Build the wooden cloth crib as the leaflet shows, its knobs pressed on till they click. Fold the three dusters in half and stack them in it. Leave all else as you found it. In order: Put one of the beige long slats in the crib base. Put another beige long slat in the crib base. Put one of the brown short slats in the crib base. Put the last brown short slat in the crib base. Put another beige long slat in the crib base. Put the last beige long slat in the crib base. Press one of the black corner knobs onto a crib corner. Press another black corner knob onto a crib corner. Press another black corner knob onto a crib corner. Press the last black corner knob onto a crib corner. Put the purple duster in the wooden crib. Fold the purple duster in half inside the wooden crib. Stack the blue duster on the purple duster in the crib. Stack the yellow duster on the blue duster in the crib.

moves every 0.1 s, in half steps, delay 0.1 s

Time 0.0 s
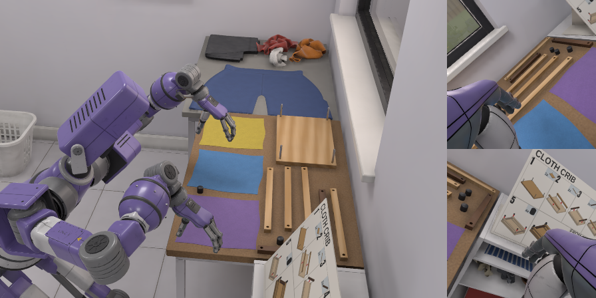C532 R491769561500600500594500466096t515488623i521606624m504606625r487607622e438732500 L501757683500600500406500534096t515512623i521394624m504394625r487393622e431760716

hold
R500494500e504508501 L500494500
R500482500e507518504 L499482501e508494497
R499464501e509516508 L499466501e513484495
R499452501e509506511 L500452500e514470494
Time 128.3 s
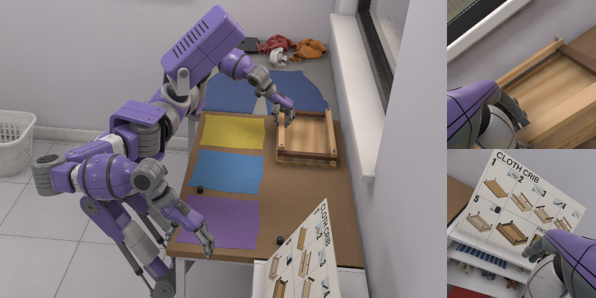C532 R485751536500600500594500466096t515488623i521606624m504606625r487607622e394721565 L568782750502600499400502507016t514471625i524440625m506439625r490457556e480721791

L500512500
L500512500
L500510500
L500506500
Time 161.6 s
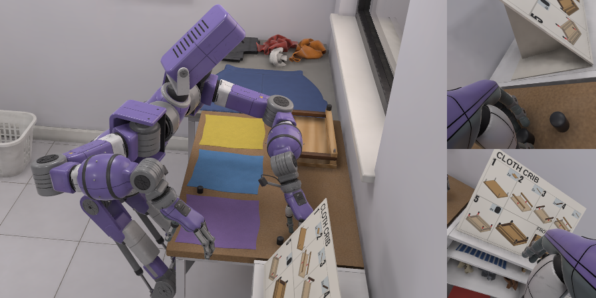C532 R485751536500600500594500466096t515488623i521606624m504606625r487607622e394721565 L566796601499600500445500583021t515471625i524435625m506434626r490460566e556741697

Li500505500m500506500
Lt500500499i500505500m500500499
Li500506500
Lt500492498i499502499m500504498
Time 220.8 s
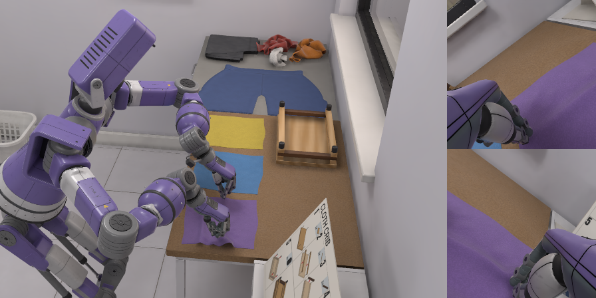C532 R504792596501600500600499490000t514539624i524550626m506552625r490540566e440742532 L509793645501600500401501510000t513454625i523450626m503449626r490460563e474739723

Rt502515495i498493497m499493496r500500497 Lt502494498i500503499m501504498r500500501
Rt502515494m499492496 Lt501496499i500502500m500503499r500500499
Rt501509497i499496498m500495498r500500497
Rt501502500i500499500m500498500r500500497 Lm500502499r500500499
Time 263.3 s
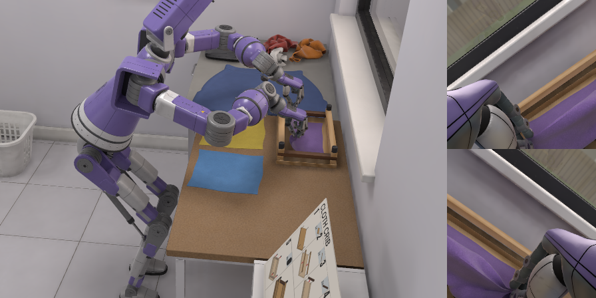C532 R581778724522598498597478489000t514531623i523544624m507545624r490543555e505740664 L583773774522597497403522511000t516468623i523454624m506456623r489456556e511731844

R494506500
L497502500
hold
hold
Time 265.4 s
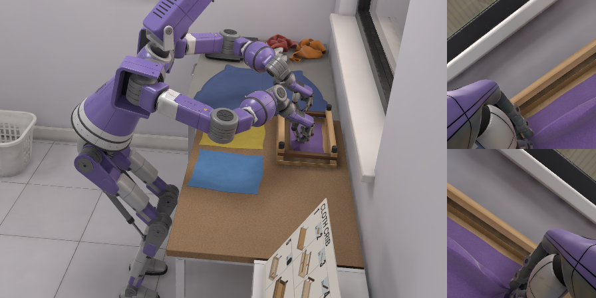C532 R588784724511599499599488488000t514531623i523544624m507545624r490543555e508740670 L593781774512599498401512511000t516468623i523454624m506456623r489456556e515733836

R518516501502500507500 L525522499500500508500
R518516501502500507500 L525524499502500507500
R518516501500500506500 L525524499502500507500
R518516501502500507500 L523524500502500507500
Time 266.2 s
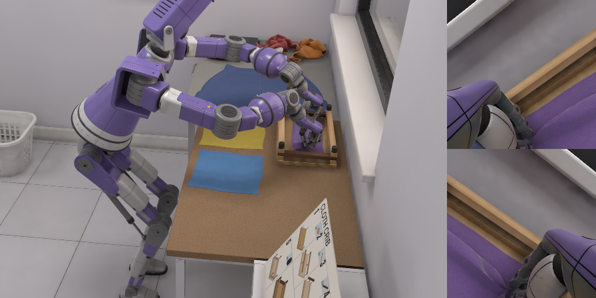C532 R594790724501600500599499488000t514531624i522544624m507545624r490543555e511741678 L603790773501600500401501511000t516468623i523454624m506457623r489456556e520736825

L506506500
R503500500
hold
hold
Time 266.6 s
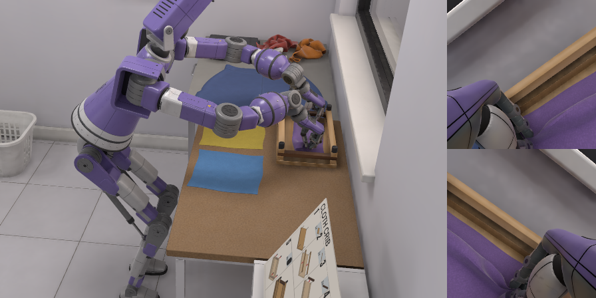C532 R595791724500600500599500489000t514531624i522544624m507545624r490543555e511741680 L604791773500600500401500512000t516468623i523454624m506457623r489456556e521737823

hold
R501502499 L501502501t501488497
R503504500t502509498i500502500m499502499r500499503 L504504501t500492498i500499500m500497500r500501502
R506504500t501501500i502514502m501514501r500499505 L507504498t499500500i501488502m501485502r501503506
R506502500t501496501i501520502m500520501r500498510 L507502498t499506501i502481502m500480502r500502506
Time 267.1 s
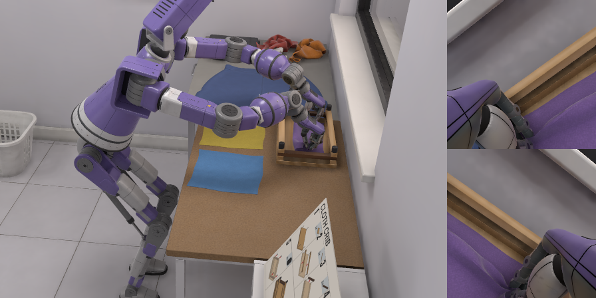C532 R595791724500600500599500488000t514531624i522544624m507545624r490543556e511741680 L604792773500600500401500511000t516468624i523454624m506456624r490457556e521737823

R506500500t500493501i501522501m500520501 Lt499508501i501481501m500478501r500503507
R503498500i500514500 L501498499i500487500m500488500r500501505
R501492501i500506500m499505500 L504490501i499495500m500489501
R503486500t500499500 L507480501m500491501
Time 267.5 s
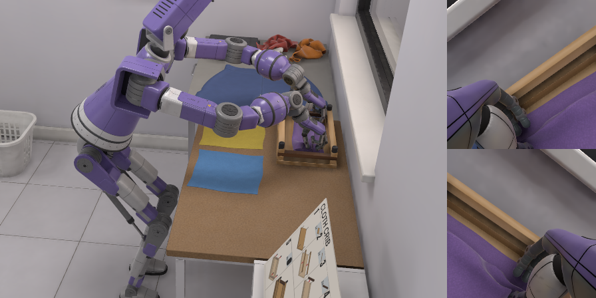C532 R596792724500600500599500488024t515527624i524566626m507566625r490540565e511741681 L604792773500600500401500512022t515473624i524434625m506438624r490460564e521737822

R503476500 L504472501m500492501e504478501
R500470500 L500470500
R499466501 L500466500m500499501
R499470499 L500468500m500503500
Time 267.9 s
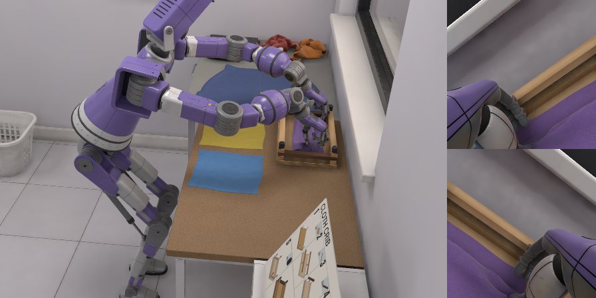C532 R597787724500600500599500488027t515526624i524568625m506568625r490541566e512739680 L605787773500600500401500511028t515474624i523433626m506429625r490460566e521734823

R500480500 L500480500
hold
R500500500
Lm500501500
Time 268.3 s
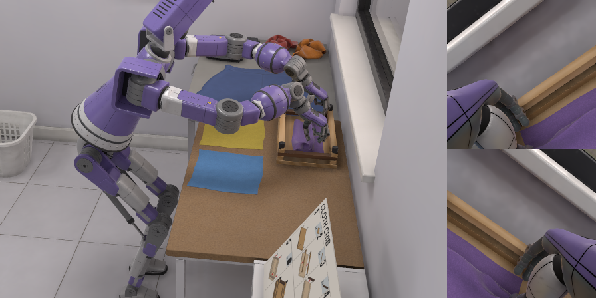C532 R596783724500600500599500488027t515526624i524568625m506568625r490541566e512737680 L605783773500600500401500511027t515474624i523433626m506432625r490460566e522732823

Rt500497500i500503500m500503500 Lt500503500i500497500m500498500
R496502502500498500500t500492500i500508500m500509500 L494502500t500508500i500491500m500492500
R490504504t500490500i500510500m500510500 L489502500t500513500i500486500m500486500
R483506506500496500500 L480504503t500512500i500488500m500487500
R477508506499496499500e494498480 L476506505501502499500m500492500
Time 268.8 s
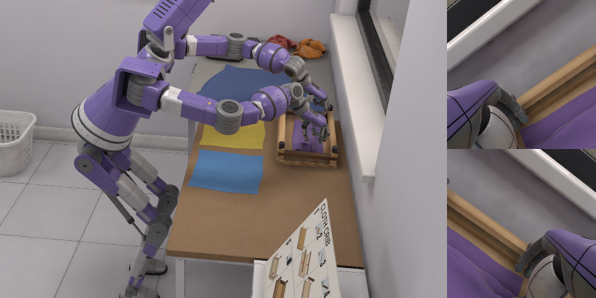C532 R596783724500600500599500489040t515520624i524574626m506575625r490541566e512738679 L604783773500600500401500511041t515481624i523425626m506425625r490460566e521732824

R476508508499496499500e493502482 L473508505
R476506508500496500500e493502482 L475508503499502499500
R480510506500496500500 L477510503499502499500
R486514506 L482514505
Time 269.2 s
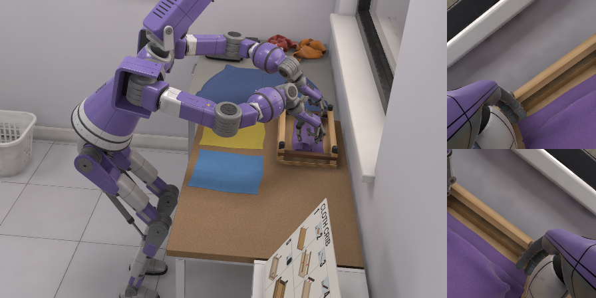C532 R591785726501600500600499492047t515516624i524578626m506578625r490541566e510738676 L599784774501600500401501513056t515489624i523418626m506417625r490460566e519733829

R490520504500498500500 L490518502500502500500
R494524500 L494524500
R497520500 L499522499
R500514500 L500516500
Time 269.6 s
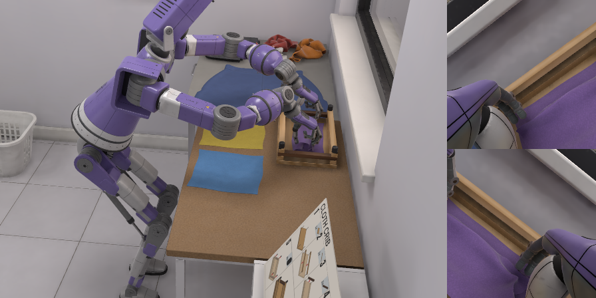C532 R589788727501600500600499494047t515516624i524578626m506578625r490541566e510740674 L597788774502600500401502514056t515489624i523418626m506417625r490460566e518735831

R501508501
hold
hold
hold
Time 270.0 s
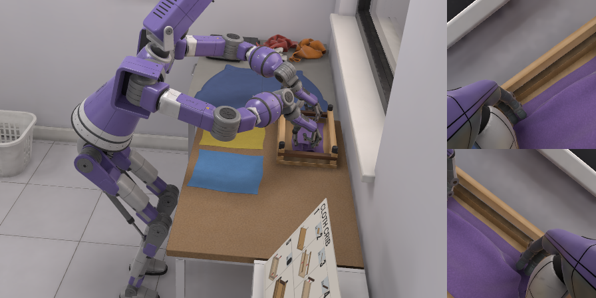C532 R589791727501600500600499494047t515516624i524578626m506578625r490541566e510741675 L597790774502600500401502514056t515489624i523418626m506417625r490460566e518736831

R499506499501500499500 L497506500
R499510499 L496512502500498500500
R500512500 L496514502
R501510501 L497510500
R500508500 L497508500
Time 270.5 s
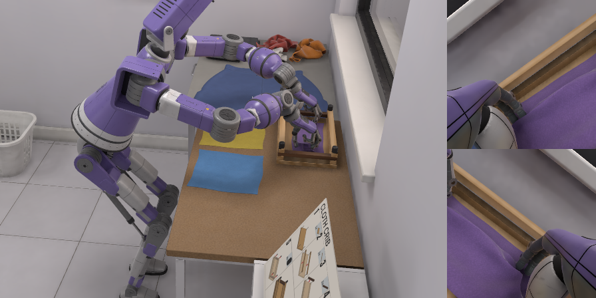C532 R589792727502600500600498494047t515516624i524578626m506578625r490541566e509742674 L596792775502600500401502513056t515489624i523418626m506417625r490460566e517737831

R499506499t500498500i500502500m500502500 Lt500502500i500497500m500498500
R501502499500504500500t500497500i500503500m500503500 L501502501500498500500
R504502498500506500500i500502500m500502500 L504502501t500503500m500498500
R507502498500506500500t500493500i500504500m500505500 L507502501500498500500t501505500i500497500m500496500
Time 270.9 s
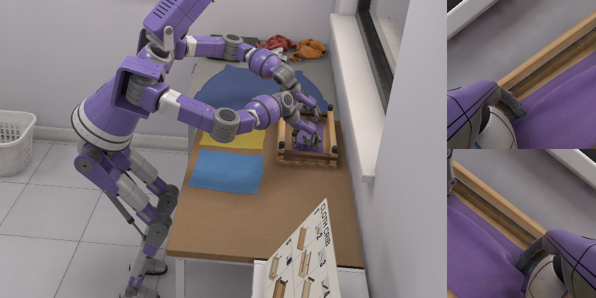C532 R589793727502600500600498493049t515516624i524579625m506579625r490541566e509743675 L596793775502600500401502512058t515490624i524416626m506416625r490460566e517737831

R507502498500506500500t500495500i500502500m500504500 L506500500500498500500m500497500
R507502498500506500500t500491500i500506500m500508500 L506500500500496500500t500507500i500495500m500493500
R506502497500506500500t500494500i500502500m500505500 L507500501i500497500m500495500
R506500497t501489500i500506500m501509500 L507500501t500508500i500495500m500492500
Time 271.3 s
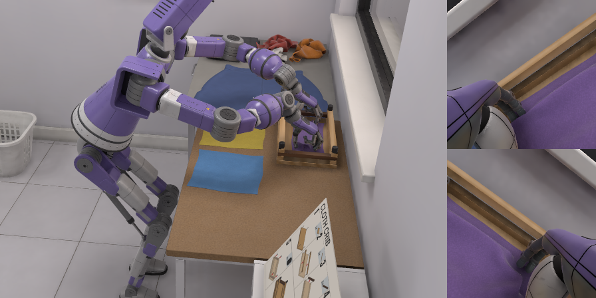C532 R590793726502600500599498488058t515510624i524583626m506584625r490541566e510743676 L597793775501600500401502511066t515494624i524413626m506413625r490460566e518737830

R507500496499504499500t501493500i500503500m501506501 L506500500500498500500
R508500497500504500500t501490499i500508499m500510500 L507500498t500507499i500495499
R507502498500504500500t500498500i500505500 L507500498i500495499m500498500
R506502497500504500500t500497500i500506500m500509499 L506502500500498500500t500502500m500498500
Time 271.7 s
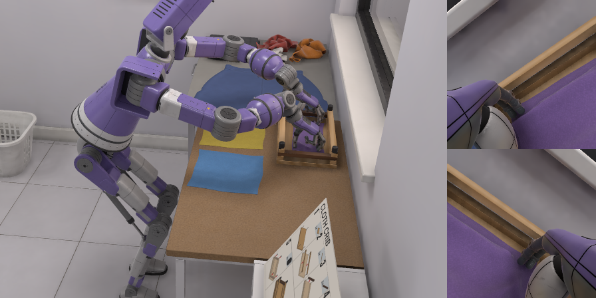C532 R591793726502600500599498485074t515501624i524588625m507592625r490541566e510743678 L598793775501600500400501509081t515502624i524408626m507405625r490460566e518737829

R506500497500504500500t500500501m500506500 L506500500i500497500m500498500
R507500498500504500500t500498500i500505500m500507500 L506500500t500501501i500496501m500496500
R507500498 L507500501501498499500
R504500498500502500500m499499500
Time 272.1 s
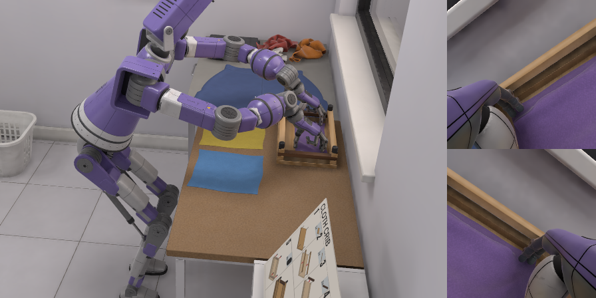C532 R593793725502600500598498483085t515498624i524594625m507601625r490541566e511743679 L599793775501600500400501508087t515505624i524402625m507403625r490460566e519737828

Rm499496500
Rm499495500
Rm500497500
hold
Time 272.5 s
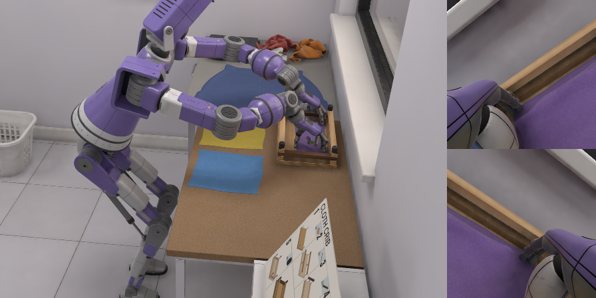C532 R593793725502600500598498482086t515497624i524597625m506599625r490541566e511743679 L600793775502600500400502507090t515506625i524401626m507401625r490460566e519737828

hold
Lt499499499
Rt500504500i500497500m500496500 L500500500t500498499i500501499m500503500
R500494500t500505500i500495500m500494500 L499494499t500495500i500503500m500505500
R497484500t500502500i500498500m500499500 L497486500i500503499
R497472500500498500500t500508501i500497501m500496501 L497474500t500495501i500501500m500501500
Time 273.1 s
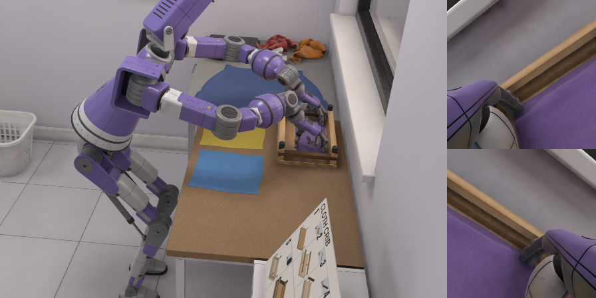C532 R593793725502600500598498482080t515500624i524594625m506595625r490541566e511743679 L600793775502600500400502507086t515504624i524402625m507403625r490460566e519737828

R494466500t500501500i500499500m500498500 L494466500499502501500t500490501i500503501m500503500r500500499e502476507
R491458497500498500500m500497500 L490456496t500499500i500502500m500501500r500500501
R484452493e498472479 L486452495
R479452491 L479452491t500505499m500499500r500500501
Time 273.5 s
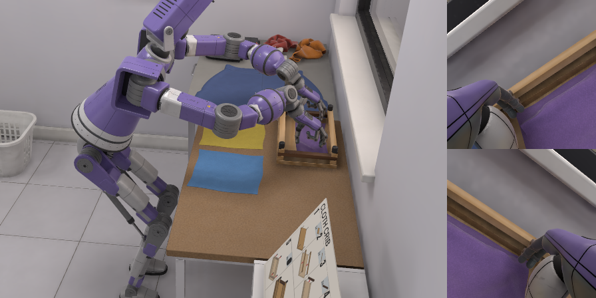C532 R592786725502600500599498483074t515503624i524592626m506592625r490541566e511740677 L599786775502600500400502508075t515496625i524405626m507406625r490460565e519733829

R476452488 L476452488500502500500
R477462489 L479460488
R481466490 L481466490
R486474492 L486474492
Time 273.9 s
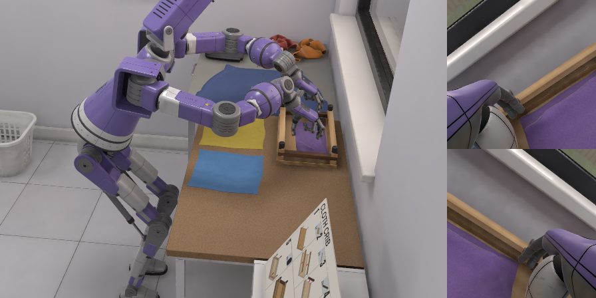C532 R587777723502600500599498483075t515502624i524592625m506592625r490541566e510735672 L594777772502600500400502509080t515501624i524406625m507406625r490460566e518729832

R489482495 L490480493
R494490497
L499498499
hold
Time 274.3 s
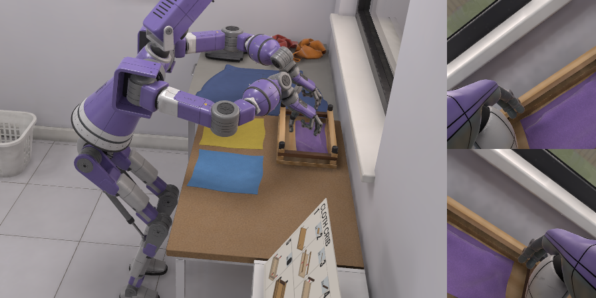C532 R585773721502600500599498483075t515502624i524592625m506592625r490541566e509734670 L592773771502600500400502509080t515501624i524406625m507406625r490460566e518728832

hold
R490500490t500507500i500495500m500494500 L491500492500502500500t500493500i500506500m500506500
R481498479t500512500i500489500m500489500 L480498481t500487500i500512500m500511500
R468498467t500513500i500488500m500488500 L470498468t500487500i500512500m500512500
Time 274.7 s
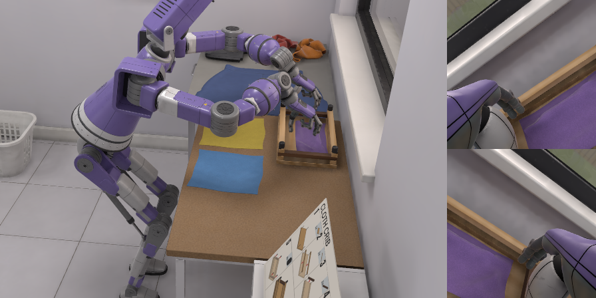C532 R584773720502600500599498483070t515505624i524590625m506589625r490541566e508734669 L591773770502600499401502510074t515498624i524409625m507408625r490460566e518728832

R458498457t500512500i500488500m500488500 L458496457501502501500t500487500i500512500m500512500
R447498446t500510500i500488500m500488500e460498434 L447498446t500489500i500512500m500512500
R439496436499498501500t500505500i500493500m500497500e452494429 L438496438500502500500t500490500i500511500m500512500
R434496431t500503500i500498500m500499500e445496428 L435496432500502500500t500492500i500505500m500505500
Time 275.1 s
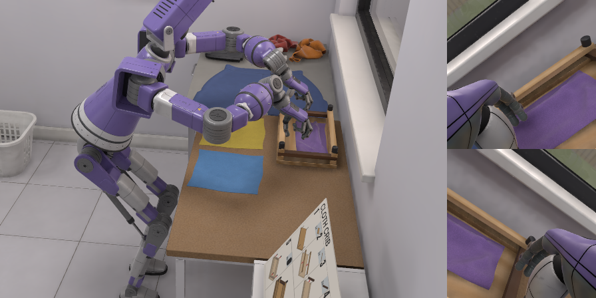C532 R575772711502600500599498483040t515519624i524574626m506574625r490541566e503734659 L582772761501600500401501511043t515482624i524425625m507424625r490460566e519728830

R432496432500500503500t500499500i500498500m500498500e441500432 L435496432t500498500i500504500m500504500
R434500431t500503500i500497500m500495500e435496432 L435498432500504503500t500498500
R434502431t500501500i500498500m500499500 L435500432m500503500r500500499e515494462
R435508429t500508499i500496499m500498499r500500499 L436508431t500493499i500504499m500504499r500499498e516496452
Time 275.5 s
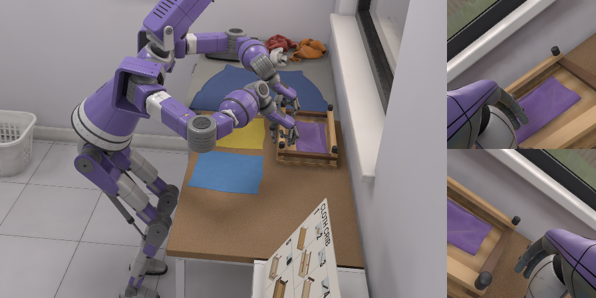C532 R561772697502600499599498484035t515521624i524571626m506571625r490541566e490734644 L568771747501600500401501513033t515478624i524430625m506429625r490460566e521727824

R439512431t499500500i500499500m501500500r500500501 L439512431501502501500t500499500i500501500m500501500r500499500
R441520429500500503500t500504499i500497499m500497499r500500499 L441522429501504501500i500499500m500499500r500500501
R442524428t500499501i500501501m500499501r500500501 L443526429
R443526429t500504500i500499500m500499500r500499500 L445528430499504501500
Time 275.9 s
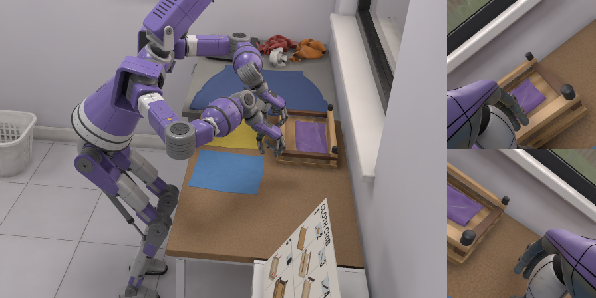C532 R548775682501600499599499484030t515524624i524568625m506570625r490541566e474733632 L556775733501600500401500515029t515475624i524431625m506431625r490459566e524728814

R446530432t500508498i499496499m500497499r500500498 L448530433e507514438
R456544439t500499500i500501500m500501500r500500501 L456542441
R466556448m500501500r500500501 L468556450501502501500
R481562465m500502501 L484564465
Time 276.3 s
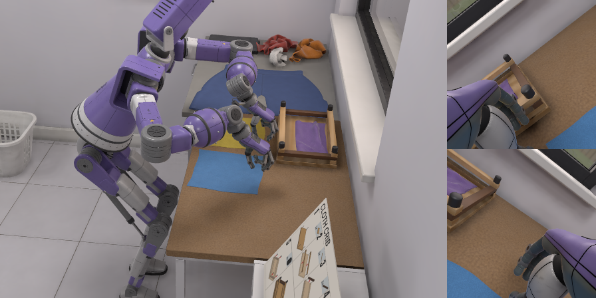C532 R538782669501600499599499484025t515528623i523568625m506569625r490540565e457732625 L546782720500600500401500516031t515476624i524430625m507430625r490460566e526731801

R494558477i500501500 L492560479
R498550487 L497548489
R500536492 L498534490
R498520496 L500520494
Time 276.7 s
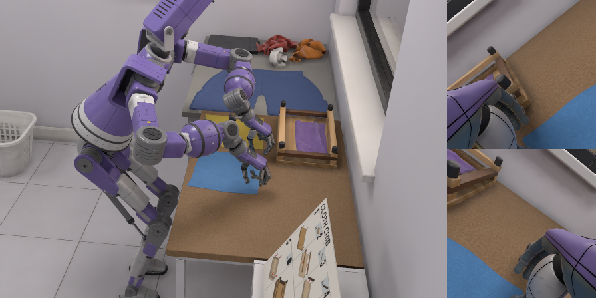C532 R537793665500600499599500484031t515524624i524570625m506570625r490540566e451733625 L544793715499600501401499517031t515476624i524430625m507430625r490460566e525739796

hold
R500502500
hold
hold
R500502500 L500502500
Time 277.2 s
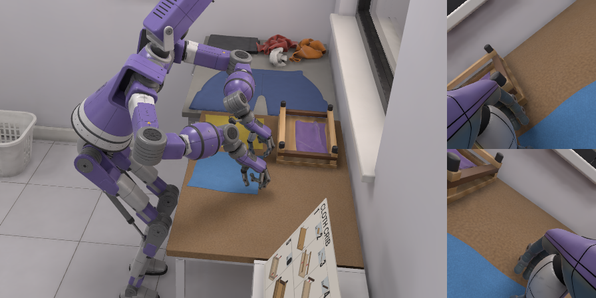C532 R537795664500600499599499484031t515524624i524570625m506570625r490540566e451734625 L544795715499600500401499517031t515476624i524430625m507430625r490460566e525740795

R500504500 L503504500
R503510500 L503510500499500499500e500498500
R503514500501500501500 L501512499
R500514500 L501512499
